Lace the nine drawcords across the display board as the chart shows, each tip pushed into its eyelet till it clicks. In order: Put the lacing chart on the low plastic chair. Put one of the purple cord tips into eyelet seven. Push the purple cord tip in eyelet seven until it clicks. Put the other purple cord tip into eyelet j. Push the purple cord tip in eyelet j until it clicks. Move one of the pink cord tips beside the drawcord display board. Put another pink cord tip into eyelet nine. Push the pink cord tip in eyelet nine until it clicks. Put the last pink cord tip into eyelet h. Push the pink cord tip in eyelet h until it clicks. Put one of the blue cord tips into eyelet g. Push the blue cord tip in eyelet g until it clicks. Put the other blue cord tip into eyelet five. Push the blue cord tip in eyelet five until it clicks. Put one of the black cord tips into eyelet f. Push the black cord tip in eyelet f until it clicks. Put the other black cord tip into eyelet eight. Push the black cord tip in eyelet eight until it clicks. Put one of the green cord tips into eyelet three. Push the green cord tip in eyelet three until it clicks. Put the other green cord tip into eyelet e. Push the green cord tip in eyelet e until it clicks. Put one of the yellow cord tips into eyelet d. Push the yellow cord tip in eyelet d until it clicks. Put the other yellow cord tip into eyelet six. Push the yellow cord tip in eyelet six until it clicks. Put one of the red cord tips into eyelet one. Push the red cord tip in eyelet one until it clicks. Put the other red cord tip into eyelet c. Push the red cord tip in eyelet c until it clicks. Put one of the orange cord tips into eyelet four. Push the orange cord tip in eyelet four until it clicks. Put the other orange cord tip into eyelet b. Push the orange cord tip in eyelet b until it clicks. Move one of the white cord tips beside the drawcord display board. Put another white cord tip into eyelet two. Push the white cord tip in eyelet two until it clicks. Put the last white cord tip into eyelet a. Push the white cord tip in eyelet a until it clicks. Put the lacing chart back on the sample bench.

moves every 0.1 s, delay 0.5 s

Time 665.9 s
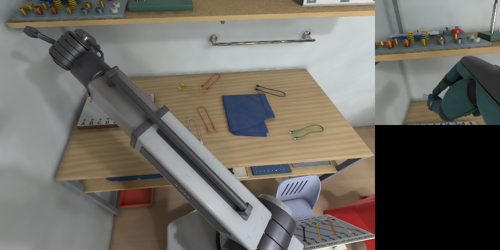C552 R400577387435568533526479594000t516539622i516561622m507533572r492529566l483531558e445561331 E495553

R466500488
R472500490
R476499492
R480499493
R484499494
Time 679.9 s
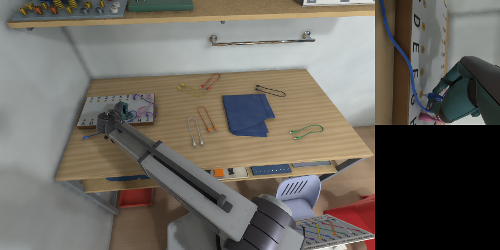C552 R424675403552571547436497577000t515538622i516562622m507533576r492530568l483531561e437633345 E495553

hold
hold
hold
R501501501
hold
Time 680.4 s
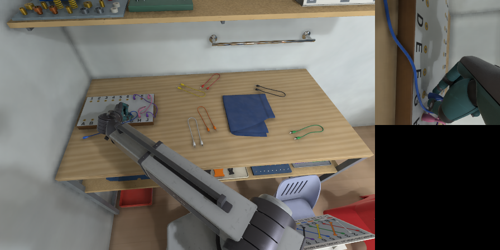C552 R424676404552571547436497577000t515538622i516562622m507533576r492530568l483531561e437634345 E495553

hold
R501501500t502508497i501491498
R501502500t502510497i501489498m500500498r500500497l501500500
R501503500t502513496i502487497m500500497r500500496l501500498
R501503501t502515495i502485496m500500496
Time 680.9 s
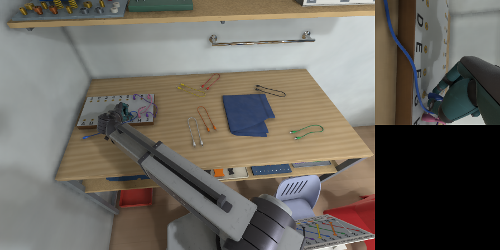C552 R424676404552571547436497577000t515539622i516562622m507533576r492530568l483531561e437634345 E495553

R501503501t503517493i503484495m500500496r499499496l501500498
R501504501t503519491i503482494
Rt504521490i504479493
R501503501r500500498l501501500
Rt504519491m500500499
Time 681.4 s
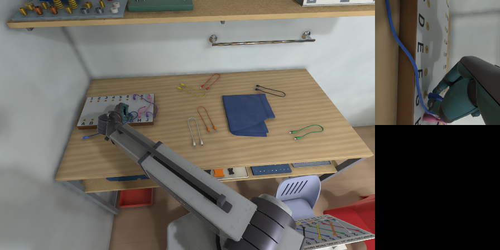C553 R424681400552571547436496577000t515539622i516561622m507533574r492530566l483530559e437639341 E495553

hold
hold
R502501500t505521490i500472489
R502499500t504517492i499476491
Rt501506498i499492498r500500499l501500500
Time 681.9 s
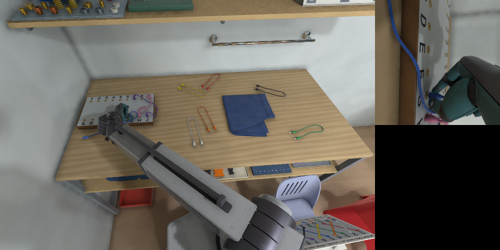C553 R423682400552571547436496577000t515541621i520562623m507533571r492529564l483531557e437640342 E495553

Rt499500500i500501500r500500501l500499500
Rt500499500i497502500r499500500l500500501
Ri499501500r499500500l500500501
Rt501499499i500501500r500500499l500501500
Rt500497499i499502500
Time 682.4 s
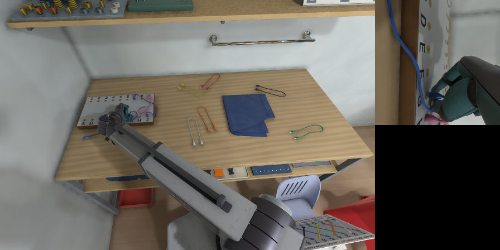C552 R424677403552571547436496577000t515541621i524561623m507533570r492529564l483531557e437635345 E495553

R500497501499500499500i500503500
R500495502498500499500t500498500i500502500
R500494502498500499500t500496501i498500500m500501506r500500503l500500502
R500495502498500499500t500495501i497499500m500502509r499501506l500500505
R500497501i497498500l500500510
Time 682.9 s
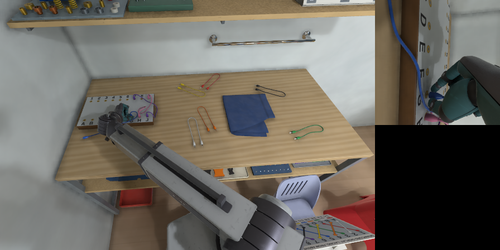C552 R424677403552571547436497577000t515539621i521565623m507533570r492529564l482531557e438635345 E495553

Ri497498500m499502508r499501510l500501507
Rt501498500m499502507r500501507l500501508
Rt501504501i498500500m499502507r500501507l500501507
Rt500504500i499497499m500501505
Rt500505500i500495499
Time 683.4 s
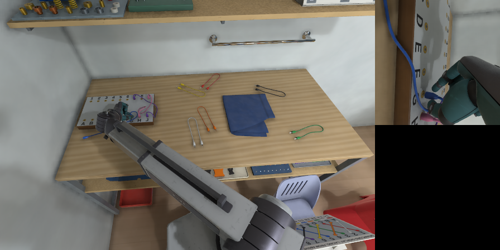C552 R424675404554572544436500577001t515534622i519566623m507534577r492529568l482531560e436632346 E495553

Rt500505500i500497500
Ri500502500
Rt500504500i500502500
Rt500505500i500498500
Ri500498500
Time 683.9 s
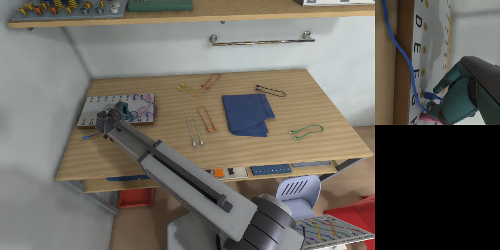C552 R424675403554572544436500577000t515536622i516562622m506536587r492531578l481532571e436632346 E495553

Rt500503499i500501500
Rt500506497i500501500r500500499l501500500
Rt501512494i501493498m500498496r500499496l501500497
Rt501513494i501491498l502499496
Rm500498496r500499496
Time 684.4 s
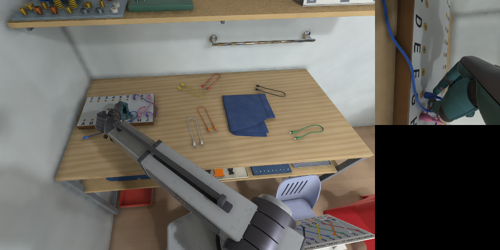C552 R424675403554572544436500577000t515539623i516563622m506537587r492531578l481532571e436632346 E495553

R502499501m500498496r500499496l502500496
R502500501i502491498m500498496r500499496l502500496
Ri502490498m500498496r500499496
R501501501t501511495i502489497m501498496r500499496l501499496
Rm501498496r500499496l500499496
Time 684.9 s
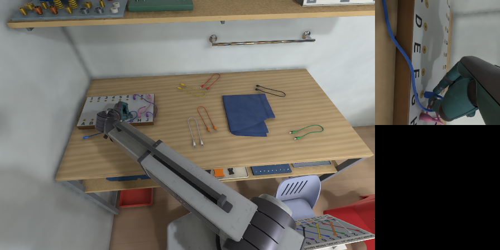C552 R424675403554572544436500577000t516542621i516562622m506537586r492530575l482531568e436632346 E495553

R502502500t501515494i502485496m501498496r500499496
R502503500t501517493i502483495m500498496r500499496l500500497
R501504501t502520491i503480494r500500496
R501504501t502522490i504478493m500499496
R502504501t503524488i504475491r500500497l500501499
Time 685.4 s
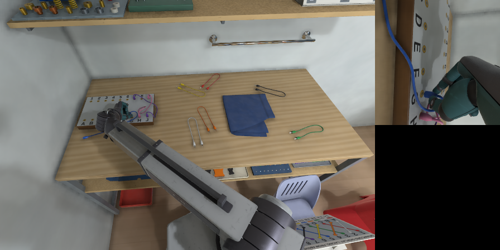C552 R424675404554572545436500577000t516543621i516562622m506536583r492529570l484530561e437632346 E495553

R502505501r500500497
R502506501m500499496
R502507500l501500500
R503508500
R503508500t504523488m501499496r499501498
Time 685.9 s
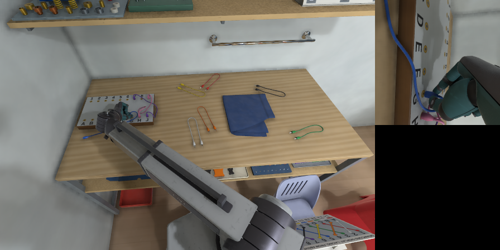C553 R424680400553572545436500577000t516544621i518563622m506536581r492528566l483530558e437637343 E495553

Rt505524487i499475491m501499496
hold
Rt508524487m501499496
hold
hold
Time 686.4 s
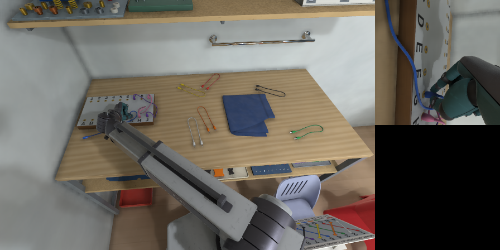C553 R423681400553572545436499576000t512544621i522562623m506536579r492528564l483531556e436638342 E495553

R503502502
R502500502m500499497r500500499
hold
R502501501
R502501500
R503501500m500498498
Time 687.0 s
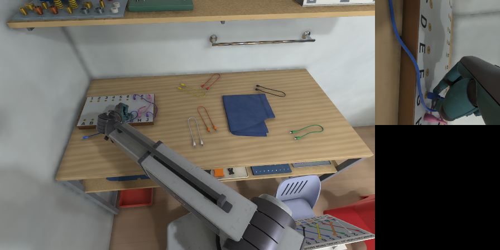C553 R424681399553572545436500576000t510544620i516563622m507536576r492529564l483531556e437638342 E495553

R504501501
R504501503
hold
R503502503m500499498
hold
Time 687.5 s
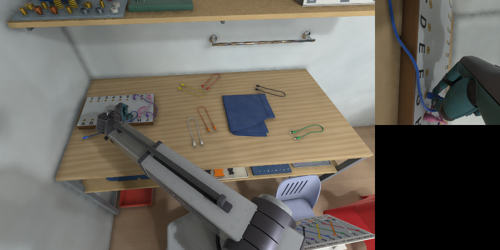C553 R424681399553572545436500577000t511544621i516563622m507536574r492529564l483531556e437638342 E495553

R502503502
R502504501
R502505501t508524487m500499498
hold
hold
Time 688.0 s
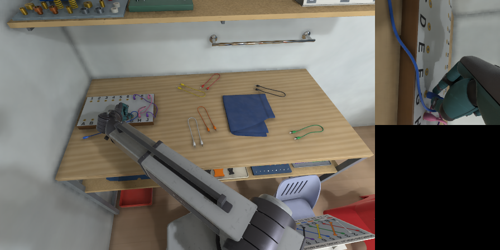C553 R424681399553572545436500577000t511544621i517563622m507534573r492529564l483531556e437638342 E495553

R502502503
R501501503
R500501502
R500502500
R502502499
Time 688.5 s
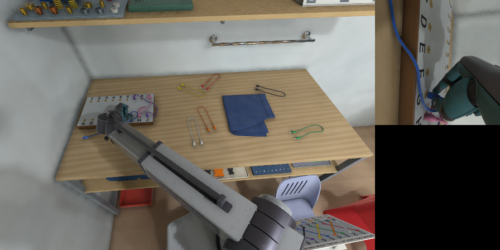C553 R423681399553572545436500577000t510544620i516563622m507534572r492529564l483531556e437639342 E495553

R503501499
R504501501
R505502503
R504502504
R503502504
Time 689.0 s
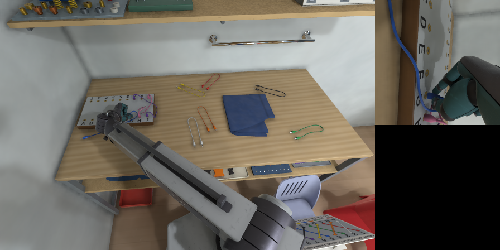C553 R423681399553572545436500577000t510544620i516563622m507534572r492529564l483531556e436638342 E495553

R502503502
R501504501
hold
R502505501
hold
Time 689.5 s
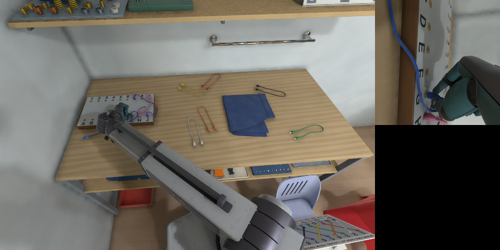C553 R424681399553572545436500577000t511544621i516563622m507534572r492529564l483531556e437638342 E495553

hold
R502501502t509525487i504473490m500499498
R502499502t507520490i503479493
R502499502t502507497i501493498m500500499r500500499l500500501
Rt499500500i499501500m500500501r500500499l500500499
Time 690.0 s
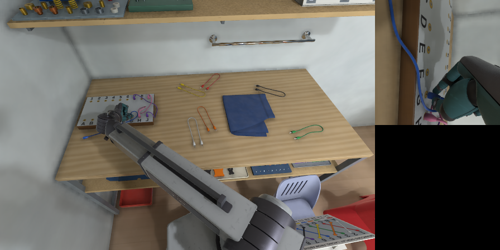C553 R423681399553572545436500577000t510544620i516563622m507534572r492529564l483531556e436639342 E495553

Rt499499500r499500500l501500500
R502500501i499501500r499500500l501500500
Rt499500499r500500501
Rt500498499i499502500r501500500
Rt500496499i499504500
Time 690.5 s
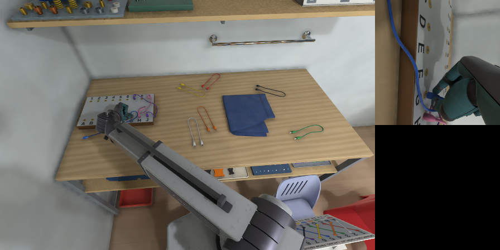C552 R424676403554572544436500577000t510543621i517564622m506534572r492529564l483531556e437633346 E495553

R501499501t500496500r500500499
R501497503i500502500r499500500l500500501
R501496504t505498502i499501500m500503514r498503513l499502515
R501497503t506502501i500499500
Rt505502501l499502512
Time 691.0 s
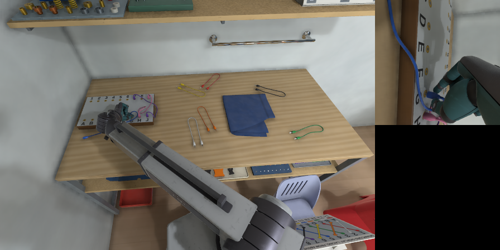C552 R424676403554572544436500577000t510540620i516567623m506534572r493529565l483531556e437633346 E495553

Rt502503500i500498500r500501503
Rt500503500
Ri500498500
Rt500503500i500498500
Rt500503500i500498500
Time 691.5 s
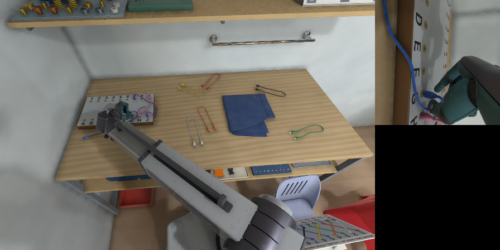C552 R424675404554572544436500577000t515538622i515568623m507536585r491531578l482532569e437632347 E495553

Rt500504500i500497500
Ri501496500
Ri501495499
Ri501495499
Rt500505497i500497499m500499500
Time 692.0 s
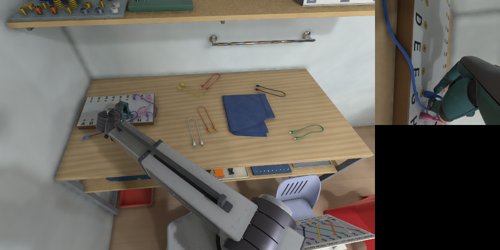C552 R424675404554572544436500577000t515540622i515566623m506537586r491532578l482532570e437632347 E495553

Rt501513494i501490498m500498497r500499496l501499498
Rt502516493i502488497m500498496l502499496
Ri502487497m500498496r500499496
R501500500t501515494m500498496r500499496l502500496
Rt501516493i502487496m500498496r500499496l501499496
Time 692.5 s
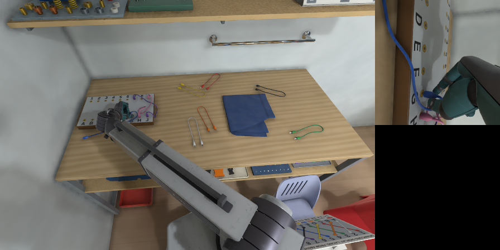C552 R424675404554572544436500577000t515540623i516562622m506537587r491532578l482532570e437632347 E495553

R501501500t501518492i502486496m500498496r500499496
R501502500t502518492m500498496r500499496l501499496
Rt502520491i503483495m500498496r500499496l501500496
R501503500t503522490i504479493r500499496
Rt503524488i504477492m501499496r500499496l500500498
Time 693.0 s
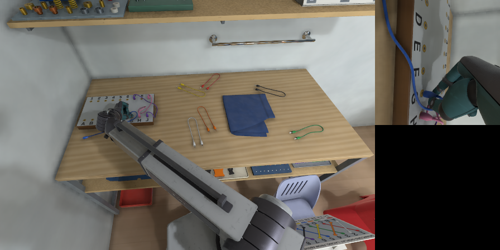C552 R424675404554572544436500577000t515541622i516560622m506536584r492530573l483531564e437632346 E495553

R501504500t504527486i504474490m501499496r500500496l500500498
R501506500t504529484i503471488r500500496
Ri505471488m500499496r500500496l500501499
R501506500m500499496
R501507500r500500497
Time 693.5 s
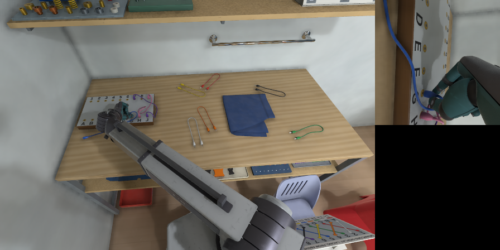C553 R424680400553572545436500577000t515543622i518561622m506536582r492529568l484530559e437637343 E495553

R502507500
R502508500m500499496
hold
R502508500
Rm501499496
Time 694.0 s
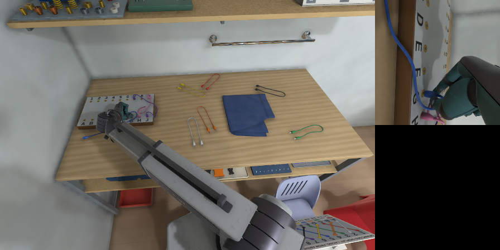C553 R424680400553571545436499577000t513544621i516561622m506537580r492529565l483531557e436638343 E495553

hold
hold
R503507501
hold
R502506500
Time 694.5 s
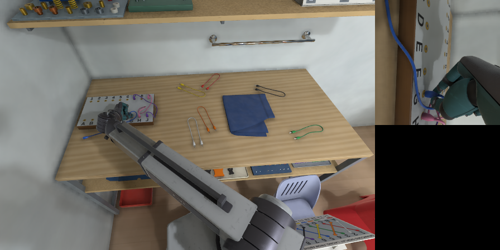C553 R423680400553571546436499577000t512545621i516561622m506537576r492529564l483531557e436638343 E495553

R501506499
R502506499
R503506499
R504506500
R504506501
hold
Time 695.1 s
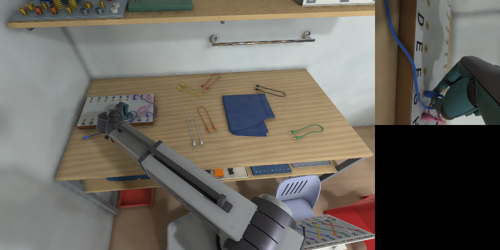C553 R424680400553571545436499577000t512545621i516561622m507536575r492529564l483531557e436638343 E495553

R503506502
R502505501
R501505499
hold
R501506499
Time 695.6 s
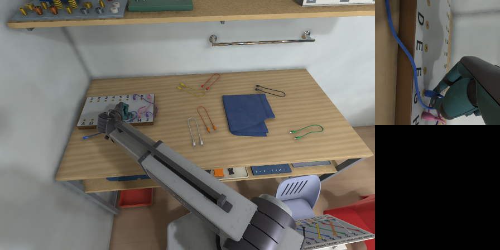C553 R424681400553572545436499577000t513545621i516561622m507536575r492529564l483531557e437638343 E495553

hold
hold
R501503499t506526485m500499499
R501501499t505517491i504477493m500499500r500500502l501500503
R501501500t503500498i501492498m500499506r500499505l500500505
R501501499t502487501i500502500m499500510r499501509l500500511
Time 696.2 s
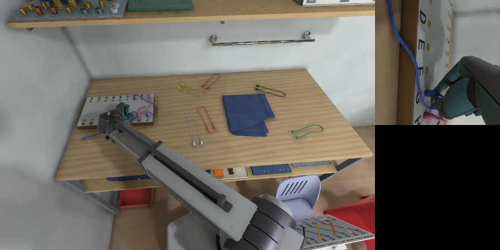C553 R424682400553571545436499577000t513546621i516561622m507536575r492529564l483531557e437639343 E495553

R499497497t501486501i499503500l499501511
R497491496t501486501i499504500r500502506
R493484495498501502500t500494500m500500503r500501503l500502505
R489480493496501505500t500499500i500501500r500501503
R486482492493502509500
R484486492490503511500i500499500r500501501
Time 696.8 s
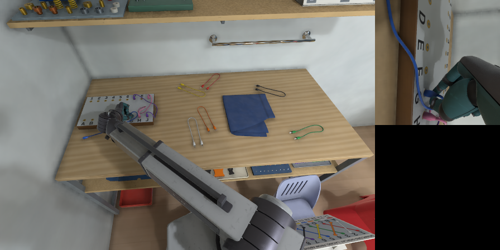C552 R425677403554572545436500577000t515539621i516563622m506536582r492529571l483531563e437633346 E495553

R483490493489504513500i500499500l500500501
R484493493489504514500
R485495494489504514500
R485496494490504514500
R486498494490504515500
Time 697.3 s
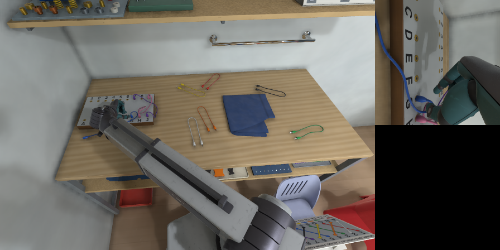C552 R417668399546582535439500579005t515531622i515565622m506536587r492531578l482533570e434622346 E495553

R486499494490504515500
R487499495490504515500
R487499495490504515500
R487500495490504515500
R487500494491504515500
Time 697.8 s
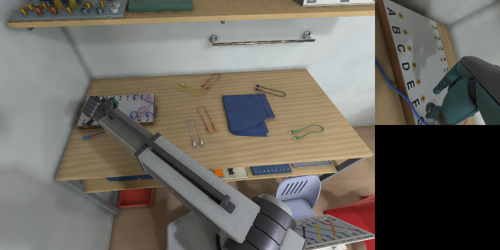C552 R408666394527595517444501583004t515531622i515564622m506536587r492531578l481532570e434615349 E495553

R487501494491504516500
R487501494491504516500
R487501494492505516500
R486502494492505516500
R486505494492504516500
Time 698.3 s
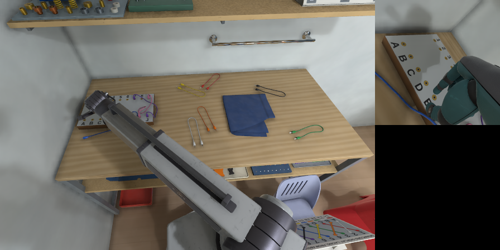C552 R399666390500600497451502587004t515531622i515564622m506536587r492531578l481532570e436615353 E495553

R485507493492504516500
R485508493493504516500
R485511493494504515500
R487516493495503512500
R489519494496502508500
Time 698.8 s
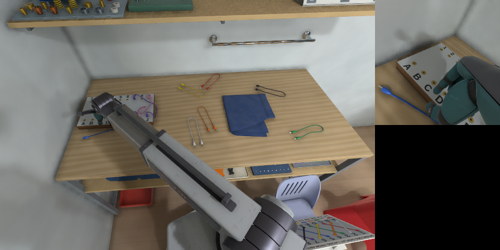C552 R390667385470594483458503591004t515531622i515564622m506536587r492531578l481532570e440620353 E495553

R492517497498501504500
R495514499
R499507500
R501502500
hold
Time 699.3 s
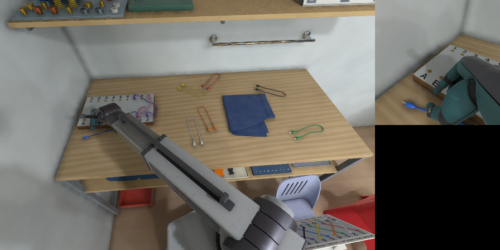C552 R381673381446581476463503593004t515531622i515564622m506536587r492531578l481532570e440631352 E495553

hold
R496503499
R490506497
R485510494500500501500
R482513493
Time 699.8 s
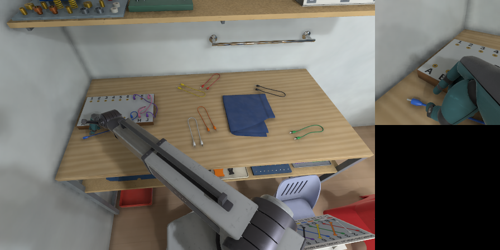C552 R379678380444579475464503593004t515531622i515564622m506536587r492531578l481532570e439635351 E495553

R485514494
R490512496
R495509498
R498506500
hold
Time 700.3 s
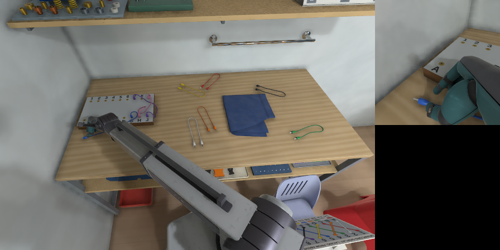C552 R372682377444579475464503593004t515531622i515564622m506536587r492531578l481532570e433639349 E495553

hold
hold
hold
hold
hold
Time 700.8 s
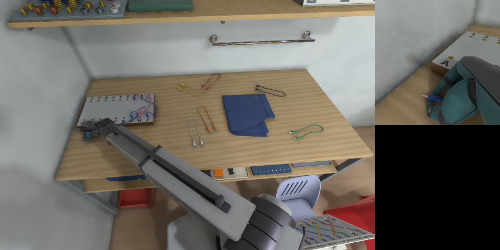C552 R369687376443579475464503593004t515531622i515564622m506536587r492531578l481532570e430643349 E495553

R500499501
hold
R501499501
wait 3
R501501501
R501502501
hold
R500501500
Rt499501500i499502500
Rt499504500i500499500
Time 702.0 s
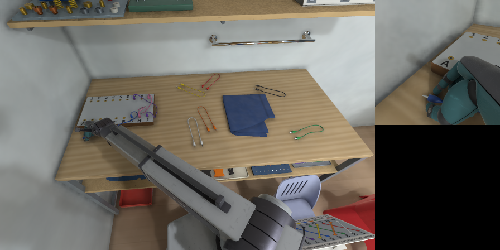C552 R369687376443579475464503593004t515531622i515564622m506536587r492531578l481532570e430643349 E495553

R501501501i500499500
Rt499504500i500499500
Rt499504500i500498500
Rt499504500i501496499
Rt499504500i501495499
Rt498505500
R500501501t498505500i499503501
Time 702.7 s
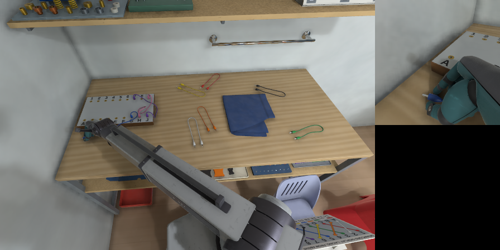C553 R369692372444579475463503593001t516533622i516564622m506536587r492531578l481532570e430648345 E495553

Rt498504498i499505501l501500500
Rt499507497i500499500m500499496r500499496l501499497
Rt499506496m500498496l502499496
Rt499508498i501493499m500498496r500499496
Rm501498496r500499496l502500496
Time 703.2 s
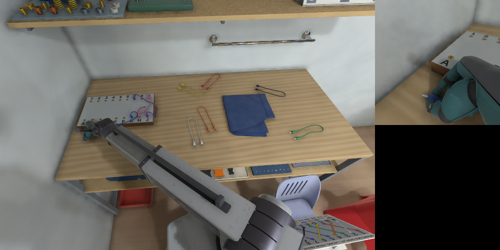C553 R369691372444579475463503593000t517536623i516561622m506536587r492531578l481532570e430648345 E495553

Rm501498496r500499496l501499496
Rm501498496r500499496
Rm500499496r500499496l501499496
Rm500499496r500499496l501500497
hold
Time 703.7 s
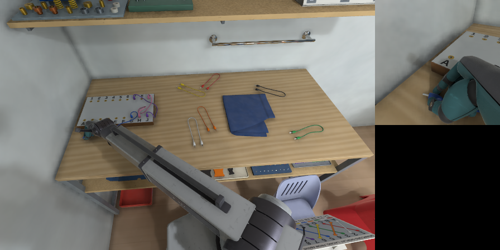C552 R369687376443579475464503593000t517540621i516562622m506534583r492530574l483531566e430643349 E495553

Rm500499496r500500496l500501499
hold
R500500501m500499496l500500499
Rm500499496r499500497
R501499501
R501497500
R501495501t500506498i500496499m500500498
R501491501t501504498i500498499m500500501r500501500l501501503
